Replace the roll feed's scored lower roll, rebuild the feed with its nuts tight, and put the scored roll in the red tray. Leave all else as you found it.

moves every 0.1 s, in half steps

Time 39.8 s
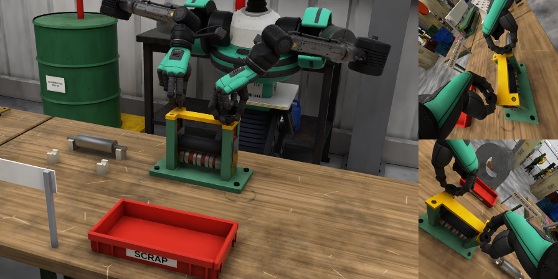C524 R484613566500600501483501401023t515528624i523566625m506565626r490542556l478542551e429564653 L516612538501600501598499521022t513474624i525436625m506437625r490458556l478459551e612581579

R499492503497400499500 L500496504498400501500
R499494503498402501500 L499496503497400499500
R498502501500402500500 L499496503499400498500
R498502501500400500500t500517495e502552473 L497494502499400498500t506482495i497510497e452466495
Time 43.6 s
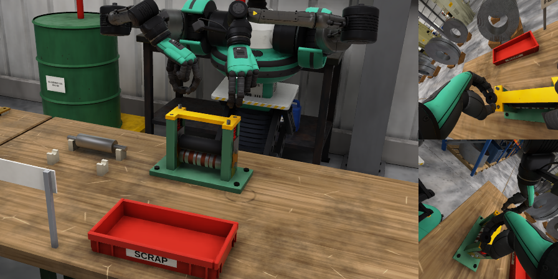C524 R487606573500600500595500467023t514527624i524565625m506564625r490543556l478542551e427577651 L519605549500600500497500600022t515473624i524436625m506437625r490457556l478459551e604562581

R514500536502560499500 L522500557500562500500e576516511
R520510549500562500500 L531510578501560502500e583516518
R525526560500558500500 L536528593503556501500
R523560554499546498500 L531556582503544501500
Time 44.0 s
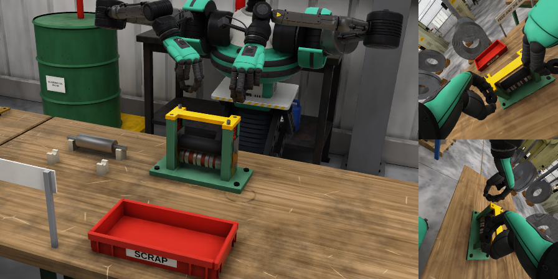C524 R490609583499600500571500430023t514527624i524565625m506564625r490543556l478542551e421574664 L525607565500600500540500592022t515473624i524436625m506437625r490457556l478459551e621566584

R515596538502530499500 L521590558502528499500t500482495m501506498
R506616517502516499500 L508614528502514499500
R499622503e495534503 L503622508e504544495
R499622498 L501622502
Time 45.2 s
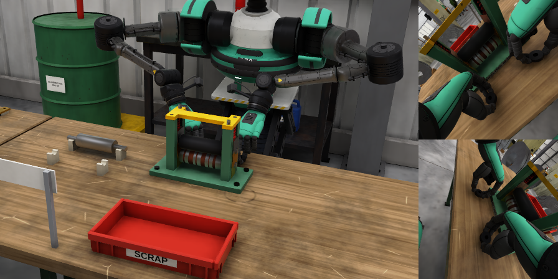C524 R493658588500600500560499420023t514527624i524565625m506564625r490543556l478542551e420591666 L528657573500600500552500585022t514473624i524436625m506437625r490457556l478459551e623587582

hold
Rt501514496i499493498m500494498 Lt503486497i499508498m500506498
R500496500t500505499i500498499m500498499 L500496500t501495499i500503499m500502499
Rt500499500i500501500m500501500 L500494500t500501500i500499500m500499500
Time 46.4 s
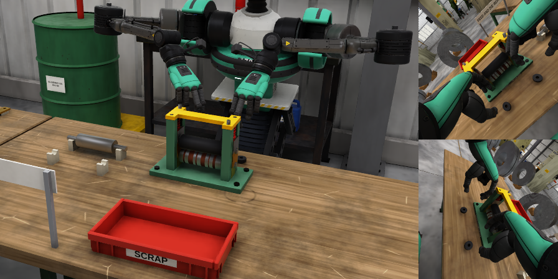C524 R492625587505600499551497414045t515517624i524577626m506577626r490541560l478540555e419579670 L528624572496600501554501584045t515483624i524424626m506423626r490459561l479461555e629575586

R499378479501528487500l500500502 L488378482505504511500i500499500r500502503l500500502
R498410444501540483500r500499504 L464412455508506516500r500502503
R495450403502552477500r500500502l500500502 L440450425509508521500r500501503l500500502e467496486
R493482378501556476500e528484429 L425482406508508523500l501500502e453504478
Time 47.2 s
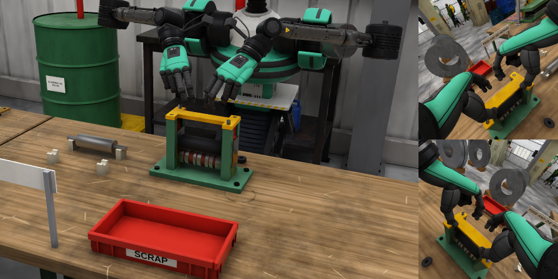C524 R492609557527596492495493400046t515516624i524577626m506577626r490540566l479539559e427572653 L509607549474596512560506580046t515483624i524423626m506423626r490460566l479461560e618573582

L497512499
hold
R500502500500500500500
hold
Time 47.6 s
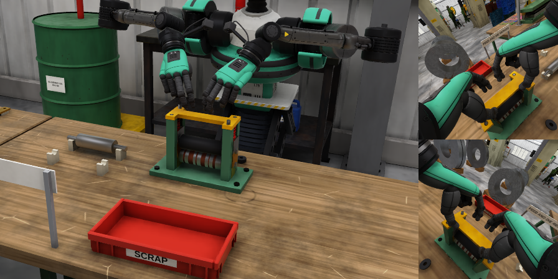C524 R492610557527596491494492400046t515516624i524577626m506577626r490540566l478539559e427573653 L508609549474596511560507580046t515483624i524423626m506423626r490460566l478461560e618575581

hold
L501500502
hold
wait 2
Lt500501500i499499500m500501499
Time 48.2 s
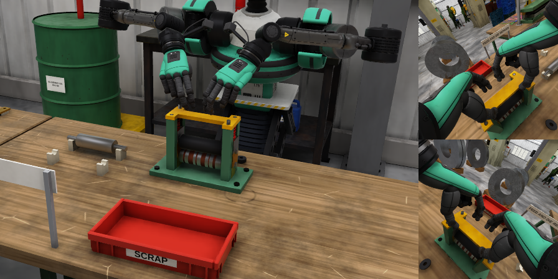C524 R492610556527596491494492400046t515516624i524577626m506577626r490540566l478539559e427573653 L508609549474596511559507580046t515483624i524423626m506423626r490460566l478461560e618575581

Lt500507501i498492501m500511495
Lt500517501i495481501m499526480
Lt500524500i494476499m500531460
Lt501522498i494481497m500520461
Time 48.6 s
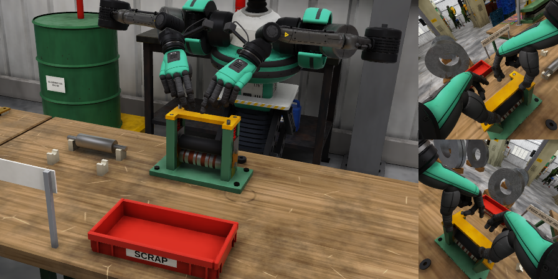C524 R492610557527596491494492400046t515516624i524577626m506577626r490540566l478539559e427573653 L508609549474596511559507580061t515503625i518401626m505454595r490460566l478461560e618575581

Li496490497m501507472
hold
Lm501501494
hold
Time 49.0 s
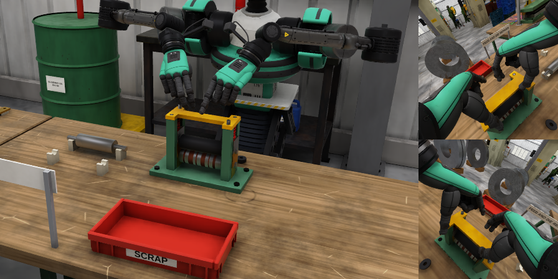C524 R492610557527596491494492400046t515516624i524577626m506577626r490540566l478539559e427573653 L508609549474596511559507580072t516512623i515394624m506456575r490460566l478461560e618575581

Rt500499500i499502500m500499499
Rt500493501i498509501m499490495
Rt500483501i495519501m499477480
Rt500476500i494523499m499470462
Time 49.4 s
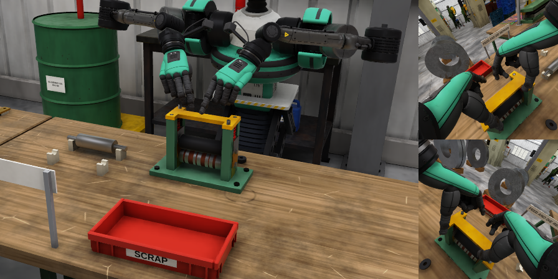C524 R492610557527596491494492400055t515505625i521592627m506559612r490540566l478539559e427573653 L508609549474596511559507580072t516512623i515394624m507457574r490460566l478461560e618575581

Rt500479498i493519497m500478458
Ri496510497m500491471
Rm501498487
Rm501500495
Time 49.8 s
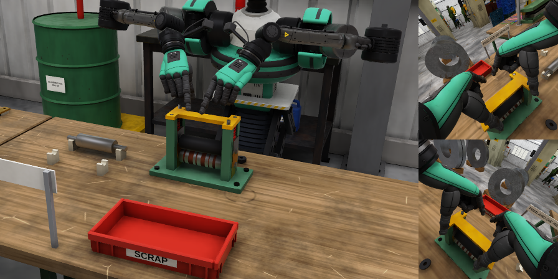C524 R492610557527596491494492400071t515488623i515606624m506544575r490540566l478539559e427573653 L508609549474596511559507580072t516512623i515394624m507457574r490460566l478461560e618575581

hold
Rt500504501i499495501 Lt500490501i500505501
R500500500t500510501i499489502 L500500500t500484502i500511502
R500502500t500512501i500488501 L500502500t500485499i500511501
R500504500t500511499i500492499 L501504502t499489494i499513496
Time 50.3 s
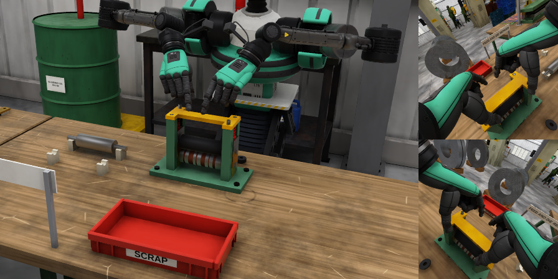C524 R492610556527596491494492400056t515498625i515594627m506544574r490540566l478539559e427573653 L508609549474596511559507580053t516498625i515405626m507457574r490460566l478461560e618575581

Rt500510494 Lt500489486i500511490
R501502502t500511487i500494491 L501502502t500490484i500512484
R501502502t501511484i501489483 L500502500t500496491i501509486
R500504500t500505491i501490484 L500502500t500496494i500504492
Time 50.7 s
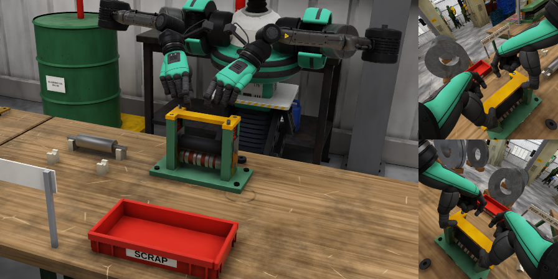C524 R492611557527596491494492400036t516512613i515582617m506544574r490540566l478539559e426573653 L508610549474596511559507580032t516486609i515421610m507457574r490460566l478461560e619575581

R500504500t500504494i500498493 L500502500t500499499i500500501
R500504500t500501499i500501501 L501502502t500494498i500503501m500500498r500500499l501500499
R500504500t500505498i500497501m500500499r500500499l501500499 L501504502t500499500i500501499m499500500r500500501l501500500
R500506500t500500501i500499499m500499500r500499500l501500500 L501508502t500496500i501505497m500500498r500500499l500500499
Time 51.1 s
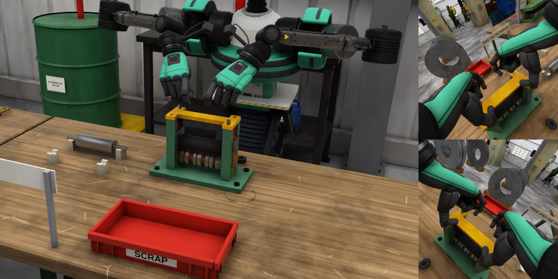C524 R492612556527596491494492400031t516516608i516579611m506544574r490540566l479539559e426574653 L508611549474596511559507580027t516482607i516424609m506457573r490460565l479461559e619575581

R500518500t500504500i500495498m500500499r500500499l500500499 L503520501t500502500i500499499m500500501r500500501l500500501
R501538502t500507499i501493497m500500497r500500497l500500497 L503536501
R503546501t501510498i502491497m500500497 L501544502t500502499
R502542499500502500500t500497499i500503499m500500502r500500501l500500501 L501540502i500499500
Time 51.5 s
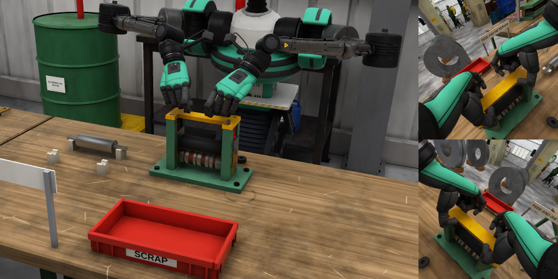C524 R492619556527596491494492400019t516523607i517571607m506544571r490540563l479540557e426576653 L509617549474596511559507580029t516483607i516423608m506457574r490460566l479461560e619578581

R500528500r500500502l500500502 L500528500
hold
Rr500500501l500500501 L501502502
hold
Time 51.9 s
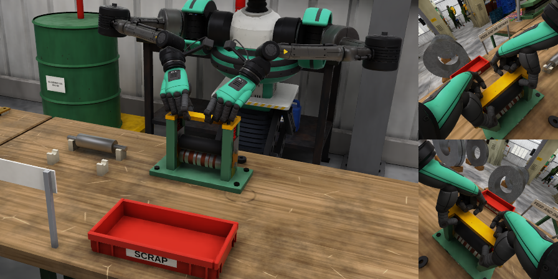C524 R492622557527596491493492401029t516517607i516577608m506544575r490540565l478539559e426578652 L509621549474596510559508580029t516483607i516423608m506457574r490460566l479461560e620580581

Ll500500499
Rt501507499i500494500l501500501 Lt501495500i501506500
R500500500t502512499i501489500 Lt501489500i501511500
Rt501512499i501488500 Lt501489500i501512500
Ri501494500 Lt501491500i500504500l501500500
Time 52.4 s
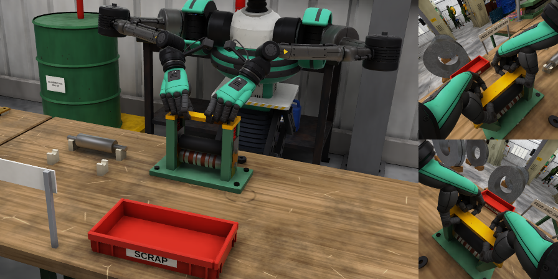C524 R492622556527596491493492401017t517525607i517570608m506544575r490540566l479539560e426578652 L509621549474596510559508580017t517475607i517430609m506457574r490460566l478461559e620580581

Rt499496500i500498499m500500499 Lt500500499i500503499
Rt499501498i501493496m500500497r500500498l500500498 Lt500500498i502507496m500500498r500499498l501500499
Rt500506497i502488494r500500497 Lt500496497i502513494m500500497r500500497l501500497
Rt500509497m500500497l501500497 Lt500493497i502513494m500500497r500500497
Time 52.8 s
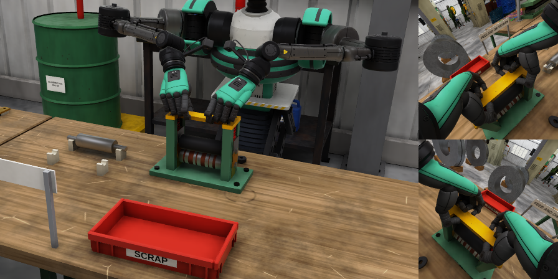C524 R492623556527596491493492401017t517524606i517568607m506544572r490540564l479539558e426578652 L509621549474596510559508580017t517476606i517431608m506457573r490460565l479461558e620580581

Rt501512496i503486495m500500497r500500497 Lt500491497i502514495m500500497r500500497l501500497
Ri502486495m500500497r500500497l501500498 Lt501489496i503515495m500500497r500500497
Rm500500497l500500498 Lm500500497l500500498
Rm500500497r500500497l500500498 Lm500500497r500500497l500500498
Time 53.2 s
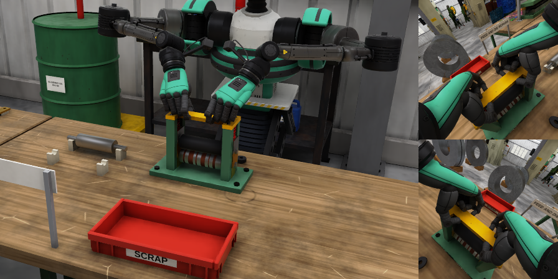C524 R492623556527596491493492401017t518525606i517568608m506544568r490540561l479540555e426578652 L509621548474596510559508580017t518476607i518432608m506457568r490460561l479461555e619580581

Li502514494m500500497l500500498
R502494503t500511496m500500497r500501497l500501498 L502496506
R502484503 L502486506m500500497r500499497l500499498
R501470502m500500497l500501498e503482501 L500470504
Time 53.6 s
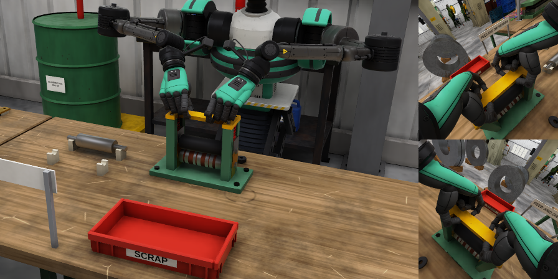C524 R492621556527596491493493401016t518525606i517568608m506544565r490541558l479540553e426578652 L509620548474596511559507580017t517476607i517432608m506456565r490459559l478460553e619580581

R502452503 L500454504
R502444503m500501498r500501499l500501498 L502442506t500488495m500499498r500499498l500499499
R502444503 L500440504
R506448517 L505446518e509478506
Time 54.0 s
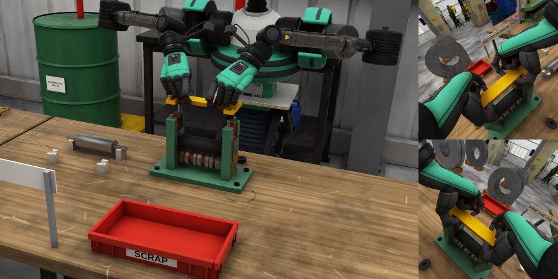C524 R492610557527596491493492401017t518525606i517568609m506545563r490541557l478541551e427573653 L509609549474596511559507580017t518476607i517432608m506456563r490458557l478459551e619576581

R518462546r499501499 L516462547e522478512
R528476573 L528474573r500499499l500499499
R536486589e484492541 L534482590
R536498593e484494541 L535494594
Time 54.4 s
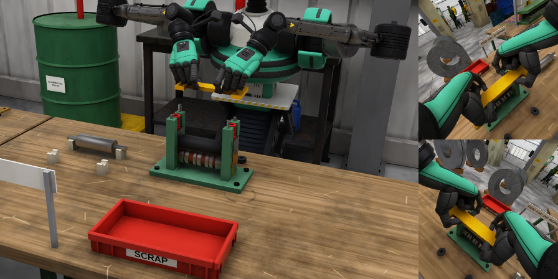C524 R498606572527596490493492401017t517525607i517568609m506545563r490542556l478542551e424571659 L515605565474596510559508580017t518476607i517432608m506455563r490457556l478458550e626573585

R535514592502498499500e486502538 L534510593
R527540571e490510525 L525538572
R516572540 L513570539
R506594513 L504590514
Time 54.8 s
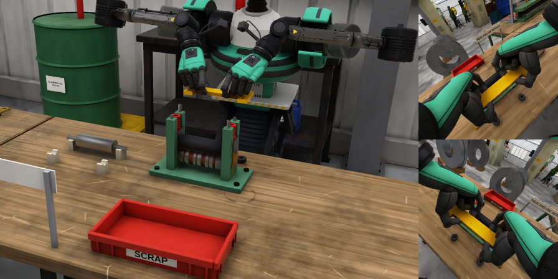C524 R502617585527596491493492401017t518525607i517568609m506545563r490542556l478542551e421573665 L519616577474596510559508580017t518476607i517432608m506455563r490457556l478458550e632576588

R502602503 L500600504
R501600502e501538490 L499598503
R501600502e501536490 L500598504
R501598502e505538485 L500596504
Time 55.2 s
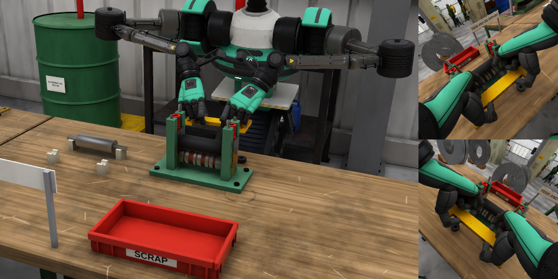C524 R502639584528596491493493400017t517525607i517568608m506545563r490542556l478542551e421582664 L519638577474596511559507580017t518476607i517432608m506455563r490457556l478458550e632585587

R501598502501500502500 L500596504e495538496
R501588502 L499586503e493536497
R500566500 L499564503e494528499
R499544503 L499546503e494522499
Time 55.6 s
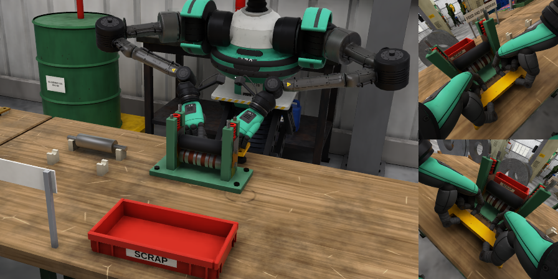C524 R502657585528596492493493400017t517525607i517568608m506545563r490542556l478542551e422590661 L519655577474596511559507580017t518476607i517432609m506455563r490457556l478458550e630592586

R499528503 L499530503e497514499
R501516502 L499516503e497508499
Le500502500
L499498503501502502500
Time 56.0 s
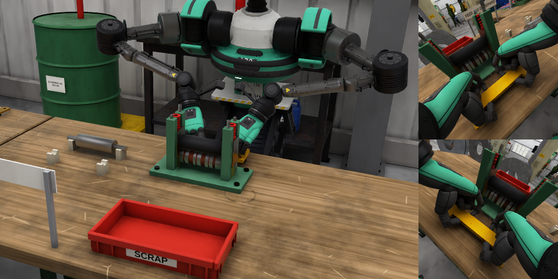C524 R502659585527596491493493400017t517525606i517568608m506545563r490542556l478542551e422592660 L519658577474596511559507580017t518476607i517432608m506455563r490457556l478458550e630595586

hold
hold
R500502500t500505498i501493497 L498498501t499494498i501508497
R500500500t499500500i500499500 Lt501500500i500501500
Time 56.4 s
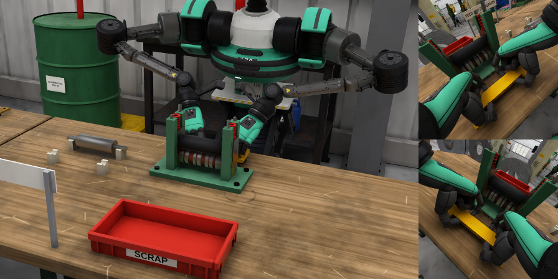C524 R502659585527596491493493401017t517525606i517568608m506545563r490542556l478542551e422592660 L519658577473596511559507580017t518476607i517432608m506455563r490457556l478458550e630595586

Rt500499500i500501500 L498496501t500501500i500499500
R502494499t500498500i500501500 L500490500t500502500i500498500
R502472499t500497500i500502500 L500470500t499503500i500498500
R500444500500498500500t500497500i500502500 L502446499t499503500i500498500
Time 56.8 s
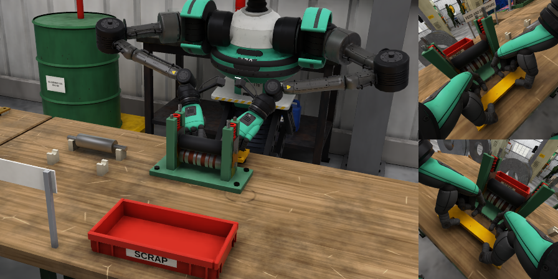C524 R502656584528596491493493400021t517522607i517570608m506545563r490542556l478542551e422591661 L519654577473596511559507580021t518479607i517429609m506455563r490457556l478458550e630594586

R494412502499494503500t499492501i499509499m500499504r500500503l500499503 L507416496499506498500t498507500i499492499m500501504r500500503l501501503
R488390503498486504500t499494500m500499506r500499504 L512392492496514498500m500502507r500501504l500501503e522444512
R480382506499476506500t499496500m500500506r501497505l501498506 L518382488495524496500t499504500m500501509r500502507l501502506e529440519
R471382507497468507500m500500506r500499505 L526384485494532494500l500501503e533448526
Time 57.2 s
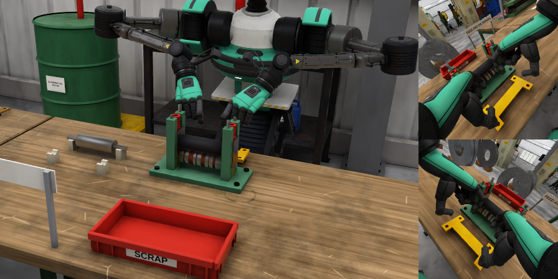C524 R499633585525597494507492401031t516516607i516578608m506544569r490540561l478540556e420581667 L522631576477597511569508572030t516485607i516422608m506457571r490459561l478460555e635583589

R466380506498464508500m500500505r500500504l500500503 L529382482492538495500m500499504r500500504
R466384503498460508500m500499504r500501503l500500502 L527384480492540495500m500499503r500500502l501501503
R467396493498454511500m500500503r500500502l500500502 L519398471491544494500r500500502
R467414478496450512500r500500502 L510416460491552494500
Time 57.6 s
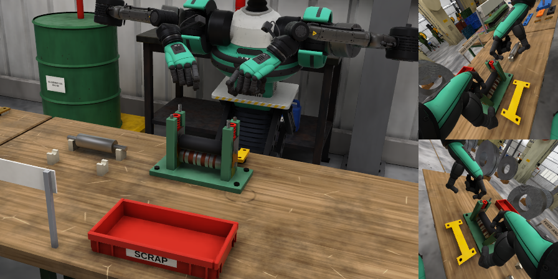C524 R491609585519598498537491408031t516516607i516579607m506544574r490540565l478539559e419574674 L528608570484598510588509546031t516485607i516422608m506456574r490459565l479461558e639576593

R473448458496444512500m500500501 L492450451491558494500r500500502l500500502
R478480443496440512500r500500501 L478480443488560493500
R478498433497440514500 L470498436488560493500
R480502432495440515500 L470502436488560493500e419496459
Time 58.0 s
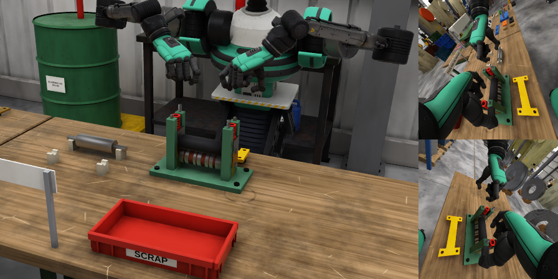C524 R486605573510600502574494432031t516516607i516579607m506544574r490540566l478539559e422574662 L524603558494599508600506504031t516485607i516422608m506456574r490459566l479461560e628576585

R482502435494442513500e538500416 L471502440486558493500e412494464
R483502440494446513500e544496421 L473500444487554494500r500501500
R485510455495458510500 L480510458491542497500
R492520472495474508500 L487520473493526497500
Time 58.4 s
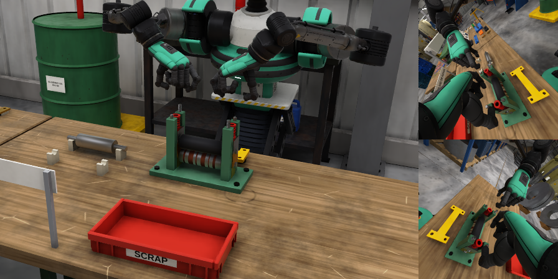C524 R483607561501600501593499463031t516516607i516579607m506544574r490540566l478539559e431574646 L519605547499600502595501468031t516485607i516422608m506456574r490460566l479461560e610576579

R495516489498488504500 L496516486496512498500
hold
L501498502
R500498500
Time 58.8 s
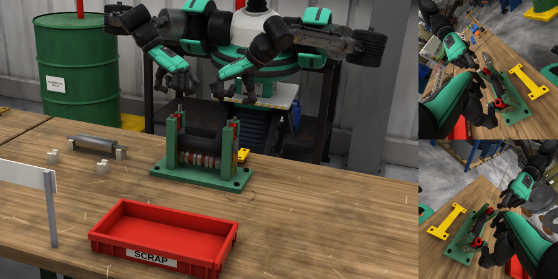C524 R483608561500600500594500466031t516516607i516579607m506544574r490540566l478539559e432575643 L519607546500600501594500465031t516485607i516422608m506456574r490460566l479461560e607577578

hold
hold
hold
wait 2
Lt501501503i500497505m500500504r500500501
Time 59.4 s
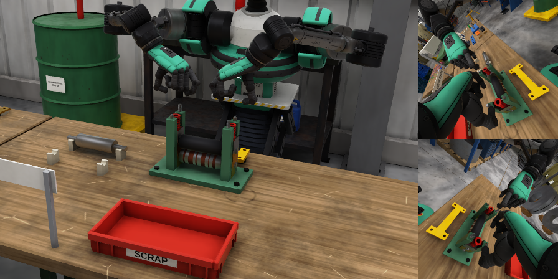C524 R482608560500600500594500465031t516516607i516579607m506544574r490540566l478539559e432575643 L519607546500600501594500466031t516485607i516422608m506456574r490460566l479461560e608577578

Lt502508512i501488514m499498521r500502512l501501504
Lt501518516i502479516m498478542r498492537l501500525
Lt497523512i504478510m498445545r497461553l497476546
Lt499518504i505487502m499447528r497435541l492442539
